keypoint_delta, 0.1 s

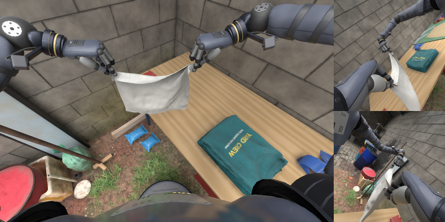R 95 282 381, -42 91 -7, -89 -42 -16, 0, tips 7 42 124, 19 43 123, 6 45 63, -10 43 56, -22 42 51. L -183 281 353, 42 90 8, -89 43 -16, 0, tips 12 -42 125, 17 -50 125, 6 -45 63, -10 -43 56, -22 -42 51. Base. Head -5 55. Camera 1496, 0 82 57, 100 0 0

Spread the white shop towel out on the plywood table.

R500500499500499501500499501t509517495i501490495m500500500r500500500l501500500 L500500500t504480493i502517493m500500500r500500500l500500500 B500500573 E501500
